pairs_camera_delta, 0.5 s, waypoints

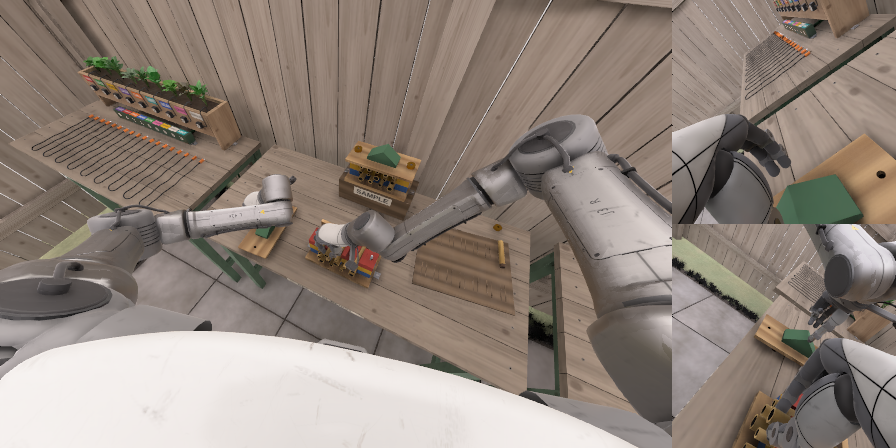R -26 90 713, -4 54 84, -87 -43 24, 3, tips 16 37 134, 17 64 134, 7 48 68, -11 47 60. L -268 -35 835, -4 54 84, 93 34 -17, 63, tips 12 -11 134, 25 -91 135, 7 -90 136, -11 -43 71. Base. Camera 769, 0 -55 -83

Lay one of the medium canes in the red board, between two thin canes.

R: position x=+1 y=+1 z=+7 rotation rx=-2.8 ry=-1.7 rz=+0.3 grip=-3 thumb thumb_x=+1 thumb_y=+19 thumb_z=-7 index index_x=+3 index_y=-18 index_z=-7 middle middle_x=+0 middle_y=+0 middle_z=+0 ring ring_x=+0 ring_y=-1 ring_z=+0 | L: position x=-1 y=+0 z=+1 rotation rx=+0.0 ry=+0.2 rz=+0.4 grip=+1 thumb thumb_x=+0 thumb_y=-1 thumb_z=+0 index index_x=+0 index_y=-1 index_z=+0 middle middle_x=+0 middle_y=+0 middle_z=+0 ring ring_x=+0 ring_y=-1 ring_z=-1 | base forward=+0 left=+0 turn_left=+0.0
